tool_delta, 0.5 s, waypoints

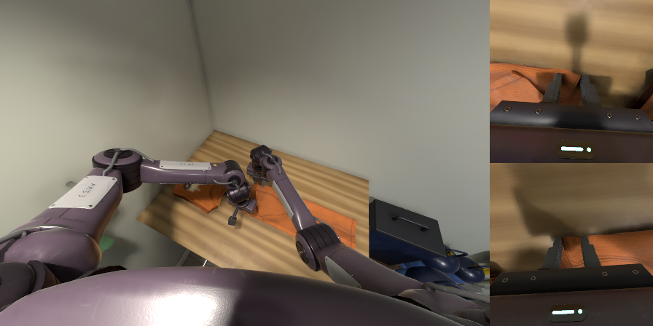R 72 700 418, 5 100 -2, 90 -5 -43, 30. L 1 699 282, 11 99 10, -90 6 42, 30. Base. Head 5 52. Camera 1155, 0 79 61, 100 0 0

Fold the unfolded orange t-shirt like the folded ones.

R500509504500500500478 L501493503499500500477 B500500500 E501500
